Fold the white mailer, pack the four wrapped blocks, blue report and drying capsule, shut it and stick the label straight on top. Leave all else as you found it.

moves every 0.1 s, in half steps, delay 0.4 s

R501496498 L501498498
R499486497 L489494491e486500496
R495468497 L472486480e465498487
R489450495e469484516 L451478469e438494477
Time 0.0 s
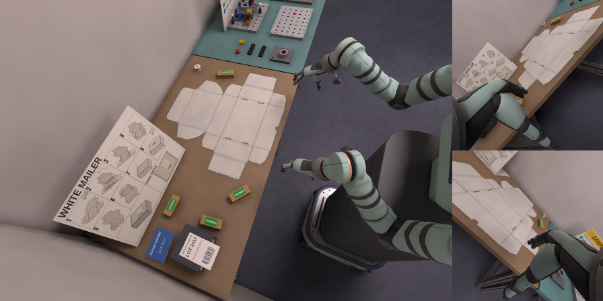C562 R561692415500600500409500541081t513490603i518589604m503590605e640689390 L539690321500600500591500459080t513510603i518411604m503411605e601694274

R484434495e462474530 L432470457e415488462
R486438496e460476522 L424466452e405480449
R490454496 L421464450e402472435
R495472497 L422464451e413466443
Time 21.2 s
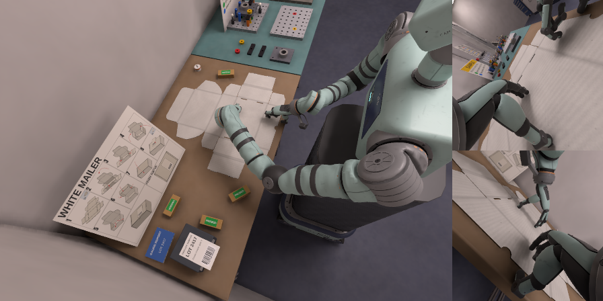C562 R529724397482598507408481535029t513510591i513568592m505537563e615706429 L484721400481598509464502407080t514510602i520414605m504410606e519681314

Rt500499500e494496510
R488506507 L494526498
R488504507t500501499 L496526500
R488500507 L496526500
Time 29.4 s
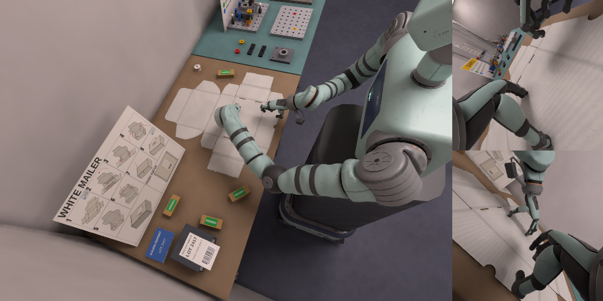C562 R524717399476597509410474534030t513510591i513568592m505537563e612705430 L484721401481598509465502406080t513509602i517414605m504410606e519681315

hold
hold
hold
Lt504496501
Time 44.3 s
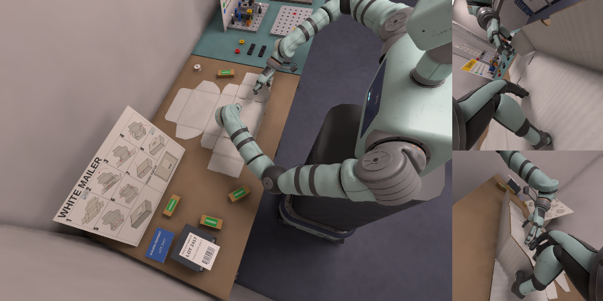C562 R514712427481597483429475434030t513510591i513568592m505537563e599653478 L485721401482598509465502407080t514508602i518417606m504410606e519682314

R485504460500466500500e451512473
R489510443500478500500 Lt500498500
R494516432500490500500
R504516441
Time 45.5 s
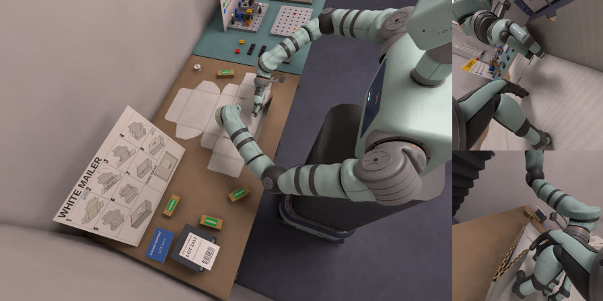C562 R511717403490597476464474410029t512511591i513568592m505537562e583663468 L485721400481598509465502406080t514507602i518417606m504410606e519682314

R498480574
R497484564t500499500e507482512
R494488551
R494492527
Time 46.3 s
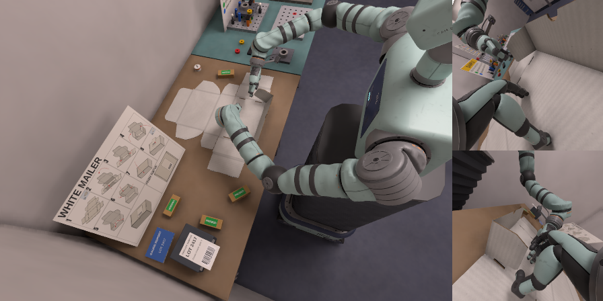C562 R507711428490596476464474411030t513510591i513568592m505537562e587658472 L485721401482598509465502406080t514507602i518417606m504410606e519682314

hold
R499498497
hold
hold
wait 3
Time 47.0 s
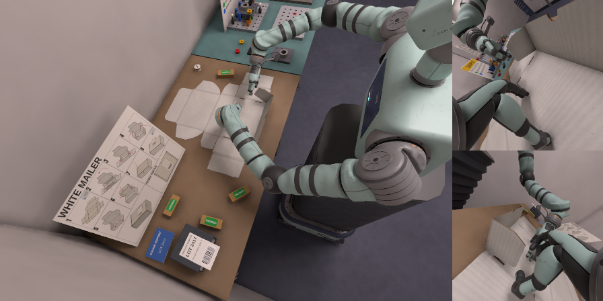C562 R507711428490597476464474411030t513510591i513568592m505537562e587658472 L485721401482598509465502406080t514508602i517417606m504410606e519682314

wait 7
Lt499499500
hold
L498512496
R501488498 L498496496
R501476498 L498474496
R499464497 L500442496t499502501
R502452497 L503418495t500503502i500492499
R505452496 L503410495t500503501i500487498
R505458496 L502418497i499487497
R501468498 L501438498
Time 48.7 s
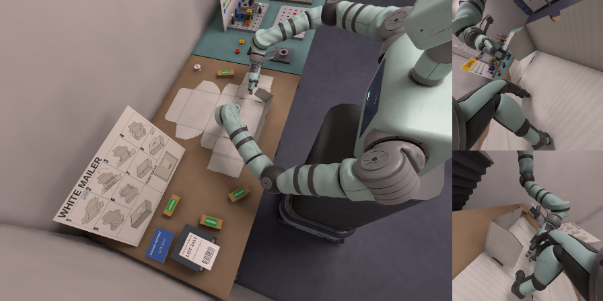C562 R507706428490597476463474411030t513510591i513568592m505537562e587656473 L484715400481598508465501406077t513507602i518426607m504410606e517680313

R499478497 L501460498
L501480498
L501492498
R501496498
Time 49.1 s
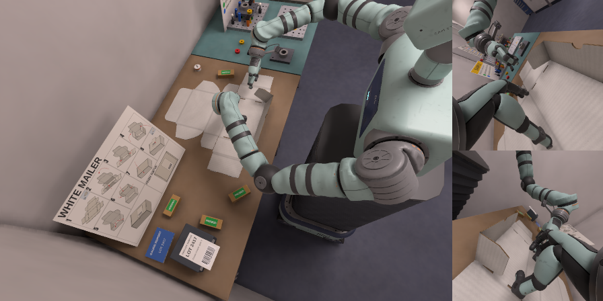C562 R507698428490597476464474411030t513510591i513568592m505537562e588651475 L484700400480598507465500406080t513510603i518414605m504410606e512673312

hold
hold
hold
R502498497 L502498497
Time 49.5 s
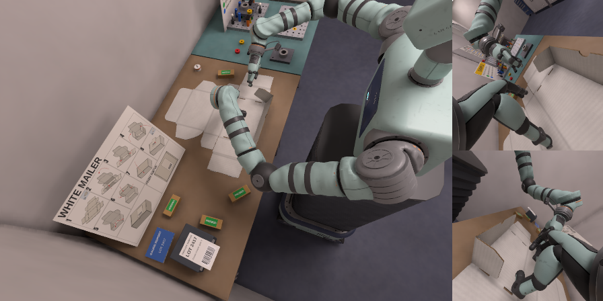C562 R507696428490597476464474411030t513510591i513568592m505537562e588651475 L484696400481598507465500406080t513510603i517412605m504410606e511672312

L503496495
R504496498
hold
hold
hold
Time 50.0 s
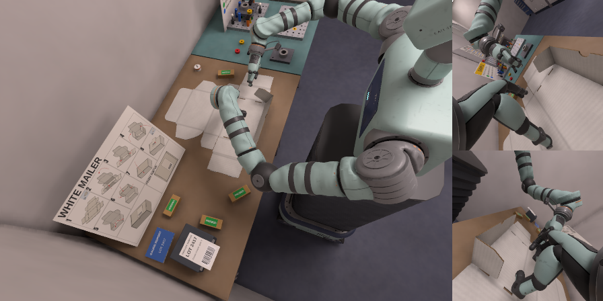C562 R507696428490597476464474411030t513510591i513568592m505537562e588651475 L484696400481598507465500406080t513510603i517412605m504410606e511672312

hold
B506498502
B516495506
B524493509
B524494509
B514496506
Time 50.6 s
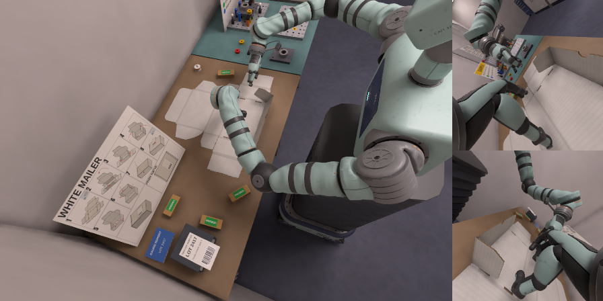C562 R507696428490597476464474411030t513510591i513568592m505537562e587651475 L484696400481598507465500406080t513510603i517412605m504410606e511672313

hold
hold
hold
hold
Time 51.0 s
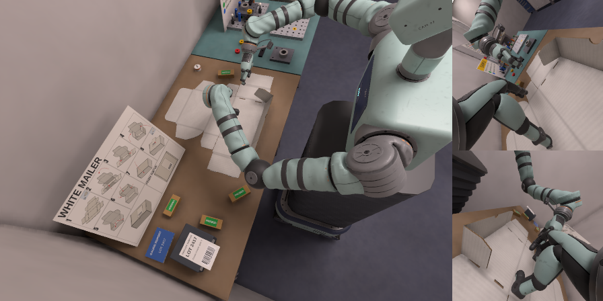C562 R495698432492596475466474410030t513510591i513568592m505537562e577651480 L473698404482598506467500405080t513510603i517412605m504410606e504672316

hold
hold
hold
L505494496
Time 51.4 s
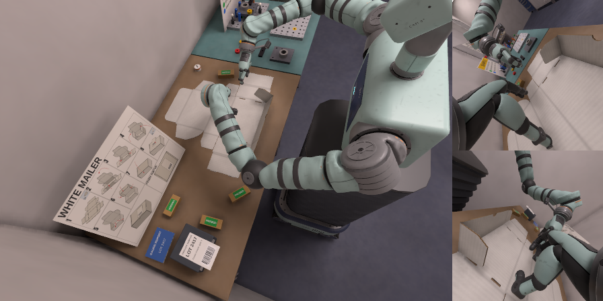C562 R499695430490597476466474410030t513510591i513568592m505537562e577650480 L477695402480598507467500405080t513510603i517412605m504410606e505672316

hold
hold
hold
hold
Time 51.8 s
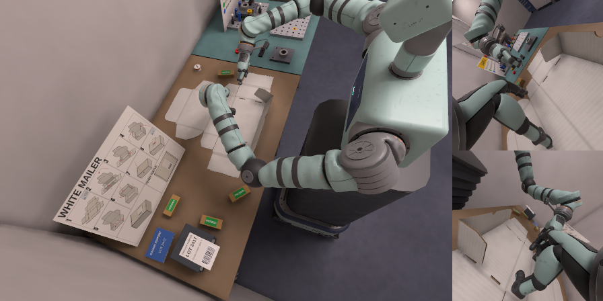C562 R497697431491597475466474410030t513510591i513568592m505537562e577650480 L475696403481598507467500405080t513510603i517412605m504410606e504672316

hold
hold
hold
hold
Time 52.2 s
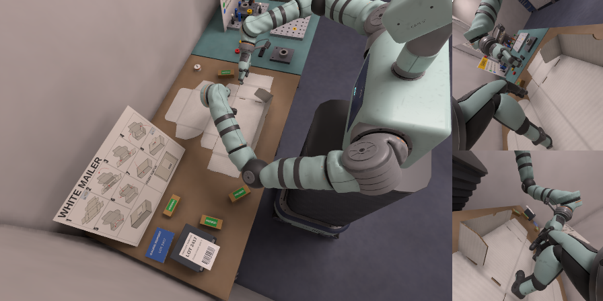C562 R498696431491597476466474410030t513510591i513568592m505537562e577651480 L475696403481598507467500405080t513510603i517412605m504410606e504672316

hold
R495496485504500500500t500498502i500504503 L512498477503492495500
R488494471510500504500t500492508i500510509 L524500451506484490500
R480492454517500506500t500489512i500515513 L532500428510478485500
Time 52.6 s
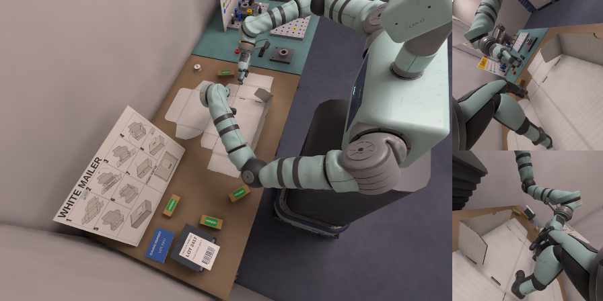C562 R497696431491597476466474410030t513510591i513568592m505537562e577651480 L475696403481598507467500405080t513510603i517412605m504410606e504672316

R475492442522502507500t500484511i500516509 L541500413512474481500
R473492435523502508500t501487506i500510503 L545502410512472481500
R471494434523502508500t501491501 L545504415512470481500e547540411
R472506440523502508500t499496499i500501500 L541506424511468486500e555538421
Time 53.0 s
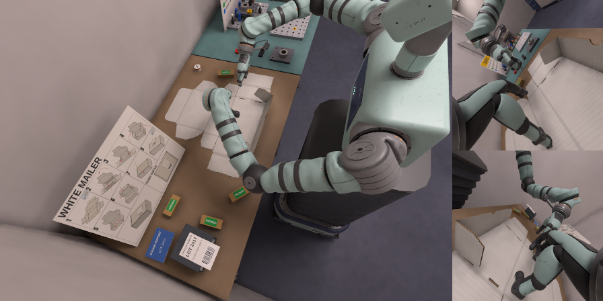C562 R494696426489598483467480408042t513503598i513579601m505537562e573649479 L480697394486599509478506403080t513510603i517412605m504410606e507677305

R476520444521500508500 L538508436509466489500e558534430
R485542464513500506500 L536510447507464493500e561532444
R493560481508502503500 L536512454507464497500
R499568494 L535512460504464500500
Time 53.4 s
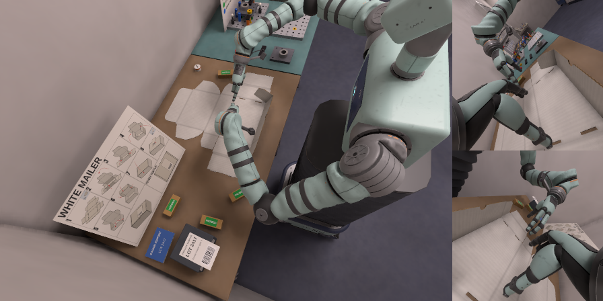C562 R488696414484599498466493406058t514491604i513586605m505537562e562645473 L489698378495599516499516401080t513510603i517412605m504410606e517686284

R503566499 L531512465504464500500
R503556502 L530516467506464502500
R503544502 L530522467505466503500
R503530499 L526544474503472502500
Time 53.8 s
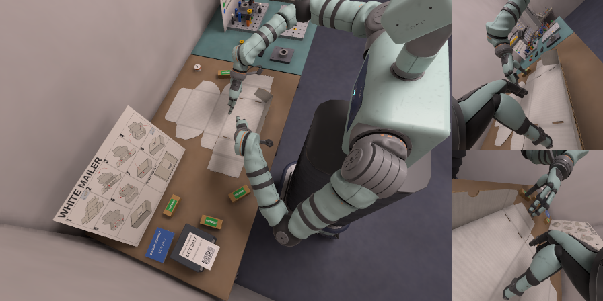C562 R485709407481598508466501406061t512489603i513589604m505537562e558651468 L497701365492598521530522407080t513510603i517412605m504410606e532693274

R501520498 L518566483502480501500
R502518501 L510564492
R502514501 L504546498
R501506498t501500500 L501522498
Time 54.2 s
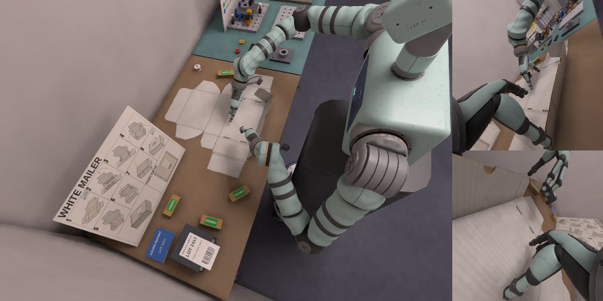C562 R485720407481598507466500406061t512489603i513589604m505537562e558657465 L503707359486597522552526419080t513510603i517412605m504410606e551700270

L500504500
L500500500
hold
hold
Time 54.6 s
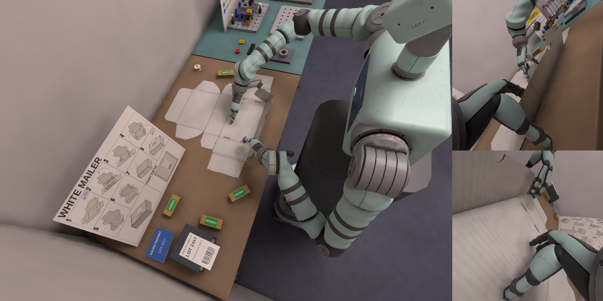C562 R485722407480598507465500406062t512489603i512589604m505537562e558659464 L504718358485596522555527421080t513510603i517412605m504410606e559701269

Rt502502501
Ri501499501
hold
Rt503502501
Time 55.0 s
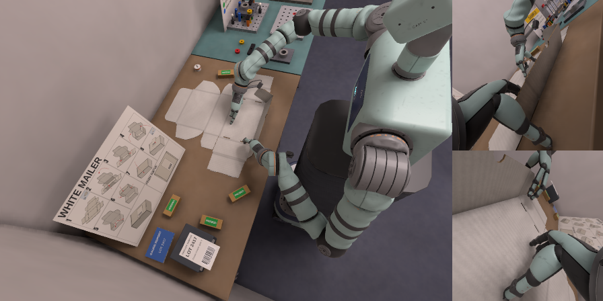C562 R485722407480598507466500406062t512489603i512589604m505537562e558659464 L504718358485596521555526421080t513510603i517412605m504410606e559701269

R502506501i502500500
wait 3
Rt503503501
hold
hold
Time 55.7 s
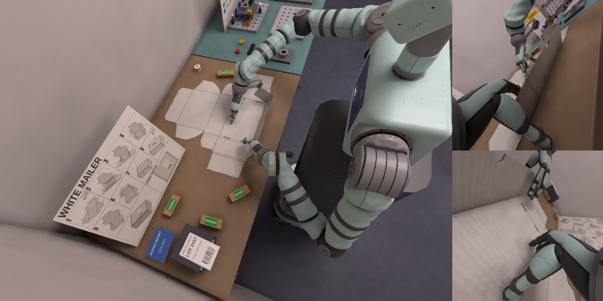C562 R485722407480598507466500406061t513489603i513588604m505537562e558659464 L504718358485596521555526421080t513510603i517412605m504410606e559701269

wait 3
Rt503504501i502501500
hold
Lm499505500
Li498499499m499522497
Rt503504501i501500500 Li497499499m500544482
Li496499499m502547462
Li497497499m502532464
Rt503504500
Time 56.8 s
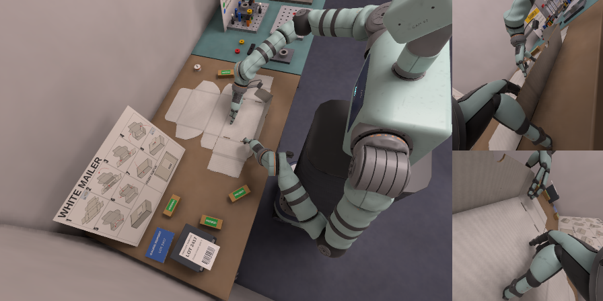C562 R485722408480598508465500406062t513489603i513590604m505537562e558659464 L504718358485596521555526421080t513510603i516413605m503423605e559701269

Lm500503490
Ri501499500 Lm500502495
Lm500501496
Rt504504501 L500496500t500495501i500502501m500500496
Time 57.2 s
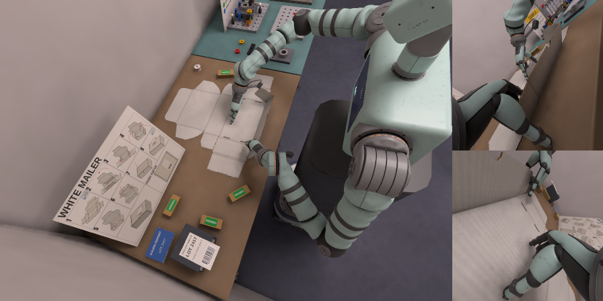C562 R485722408480598508465501406061t513489603i513590604m505537562e558659464 L504718358485596521555526421059t513510603i513413605m505463568e559701269

R501506498t505505501 L483490504500502500500t500491499i500507501m500499498e483500508
Rt504505501 L465484511500506500500t500487494i500512495
L463482514500518500500t500486488i500512491m500500501
L469482516500530500500t500489487i500512486
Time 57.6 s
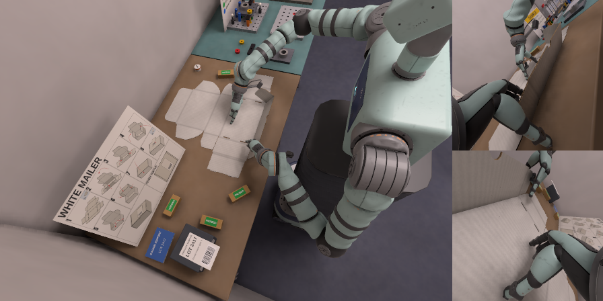C562 R485722408480598508466501406061t513489602i513589604m505537562e558659464 L504718358485596521555526421059t513509604i513412604m505464563e558701269

R501508498 L477482518502536501500t500492497i500507498m501500500
L482482521503538499500t500488505i501512505m500500498
L485486524500538500500t501478504i502521504m500500497
L487488527500536500500t502472498i503528496e441472515
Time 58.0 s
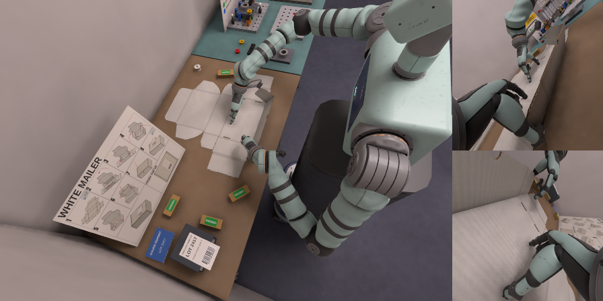C562 R485722408480598508466501406061t513490602i513589604m505537562e558659464 L496715361488597523544526414035t514493595i513428597m505464562e545698269

Rt502505501i500499500 L492490531500536500500t503476495i503523493m500500497e449478524
L496494533500538500500t500512497i499485497m500500502e451480528
Ri500500499 L500496533501538498500t500513490i498480495m500500502e457482534
L504500535501536498500t499518490i498478497e463488540
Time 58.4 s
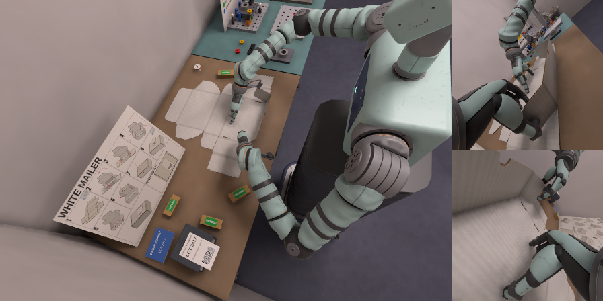C562 R485722408480598508466501406061t514489602i513589604m505537562e558659464 L493712366494596526518527405008t513477598i515448599m505464560e530690269

L508500536500536500500t498514491i498489496m500500502
Rt502505501 L514502537500536500500t497510494m500501501
L523508546500528500500
Ri501501499 L537514554500516500500t499504494
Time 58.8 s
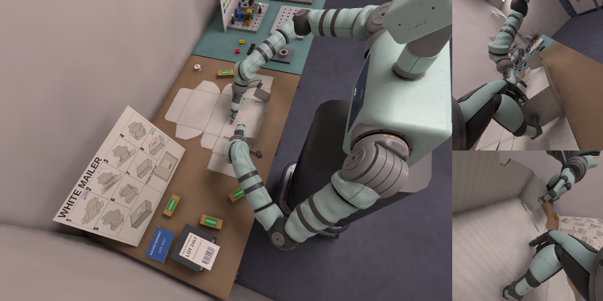C562 R485722407480598508466501406060t513490602i513588604m505537562e558659464 L493712374503596526487526404027t514489591i514436592m505463562e521686276

Ri500502499 L544514547t500502494
Rt501505501i500502498 L543512530t501500494
Ri500503498 L535512515t503499494
L525508506t503500494
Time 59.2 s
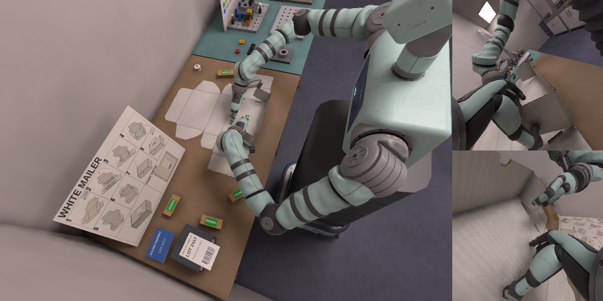C562 R485722408481598508466501406060t513490602i513588604m505537562e558659464 L499715385508597525470526408036t509496591i513432592m505463563e516686287

Ri501503498 L513504501t503501494
Ri501503498 Lt503502494
Ri501503498 L503498499
Ri500503498
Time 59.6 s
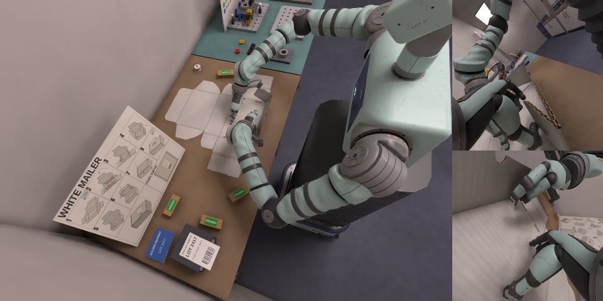C562 R485722408481598508465501406060t513490602i513589604m505537562e558659464 L506717388507597525470526408030t511490590i513432592m505464563e519689289

Ri500504498
Rt500506503i500499500 L497498498t501505495
Rt500510500i500492501 L481492493t501506495
Rt500516493i500487495 L463484484
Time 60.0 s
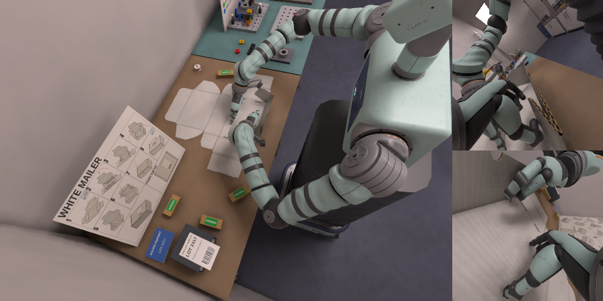C562 R485722408481598508465501406060t513490602i513590603m505537562e558659464 L507717388507597525470526408028t513488590i513432592m505464563e519689289

Rt500516490i500488496 L448478462
R500506500t501517489i501486493 L438476441t501505495e486478465
R502484501t501506494i501488494e497486505 L430476434t500502499
R503454502t500504496i501491495 L426478441499496502500t499501500
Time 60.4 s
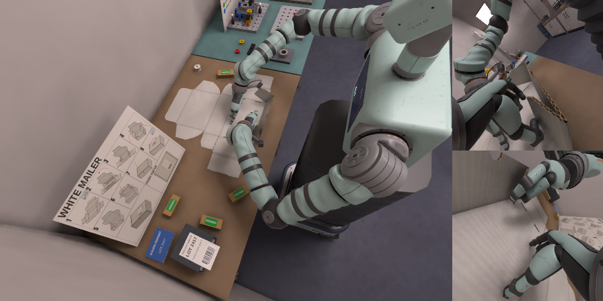C562 R485722407480598508465501406057t512493602i512588603m505537562e558659464 L502716386507597525470526408029t513489590i513432592m505464563e517687288

R503422507499502502500i500494494 L417480459497486505500t499500500
R504408519497504501500t500503499i500497500 L410484478497478508500
R502430553493510500500t501513498i502486498m500500498 L406484488496474510500
R499466587487516499500t500501500i500499500m500499500 L404488491494472510500
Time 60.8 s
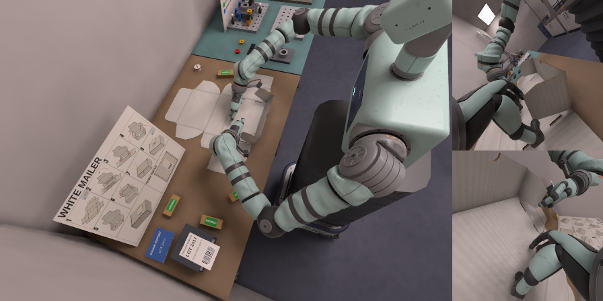C562 R485716408480598507465500406033t513509592i513572594m505537562e558656466 L484711372506597525472526407030t513490591i513432592m505464563e514682281

R500490604484520499500i500501498m500500501 L406498495495474511500
R501502610484522499500t500494500m500500501 L415512500496476510500
R501506610486522500500 L451534507496482507500
R500510604486522500500 L487552513
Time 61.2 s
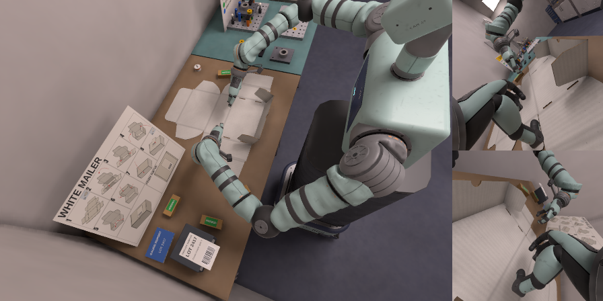C562 R485704419481598504458495409021t513516591i514563593m505537561e564649473 L465708368497597523487522403029t513490591i513432592m505464563e509677283

R498528584487520501500 L504538509
R497548560492514502500 L503512502
R497550527496508500500e494530484
R496540500e488520485
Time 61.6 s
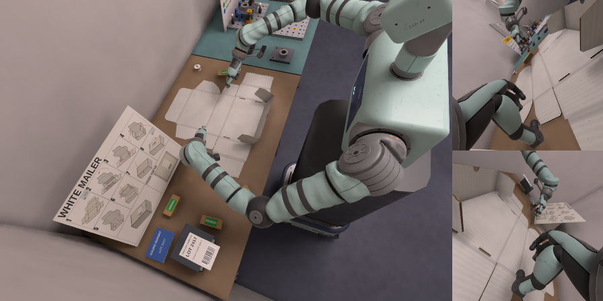C562 R484706443481598495444485419029t513511591i513568592m505537563e574652478 L453716370491598520498519402029t513490591i513432592m505464563e508677289

R498522492
hold
L503496499
hold
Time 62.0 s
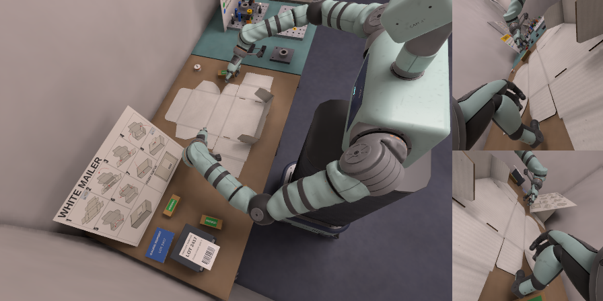C562 R483717450481598491438481424030t513510591i513568592m505537562e574659476 L453718370490598519498519402029t513490591i513432592m505464563e508678290

hold
R501498498
R501506498 L503506499
R499522497 L504522500
R499530497 L505530503
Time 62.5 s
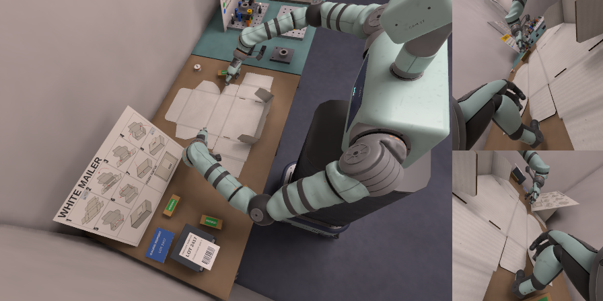C562 R483717450480598492438481424030t513510591i513568592m505537562e574659476 L453717370490598519498519402029t513490591i513432592m505464563e508678290

R499526497 L503524502
R499516497 L503516502
R500506493 L504506505
R499502490 L506502506
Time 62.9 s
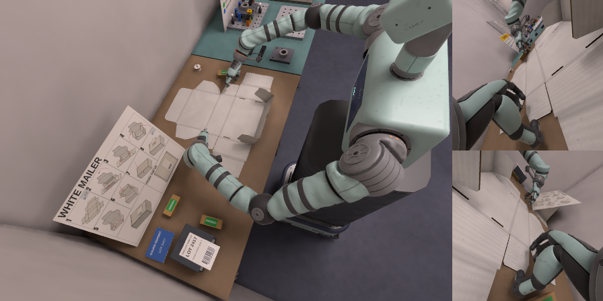C562 R482722449481598492438481424030t513510591i513568592m505537562e573662474 L453722371490598519498519402029t513490591i513432592m505464563e509680291

R498502489 L505502508
R496502491 L504502509
R496502491 L504502509
R498502492499500502500 L503502507t501500500
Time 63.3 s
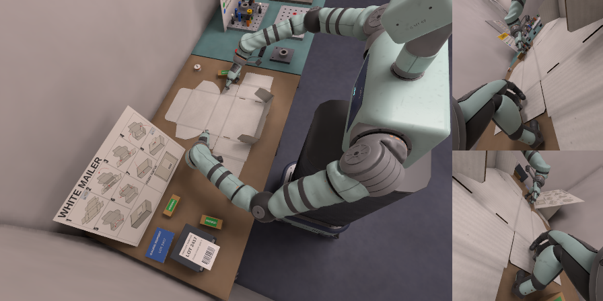C562 R482724449480598492438481424030t512510591i513568592m505537562e572664473 L454724372490598519498519402029t512490591i513432592m505464563e510680293

R500502493 L504502505503500499500t502500500
R500500493 L504502505
L502500504
R499498494t502501499 L502498504t503499500
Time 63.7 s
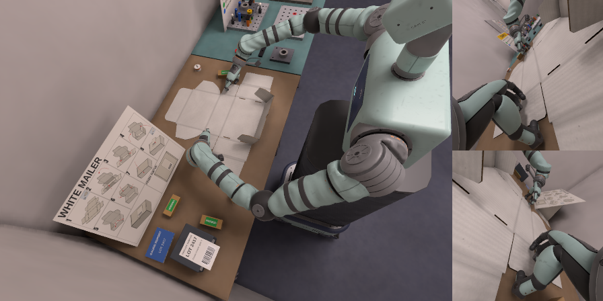C562 R481724447480598492438481424030t512510591i513568592m505537562e572664472 L454724373490598519498519402030t512490591i513432592m505464563e509680293

R499494494 L502496504
R500492493t503502499 L502494504
R500490493 L504490505t503498500
R502486494 L505488503
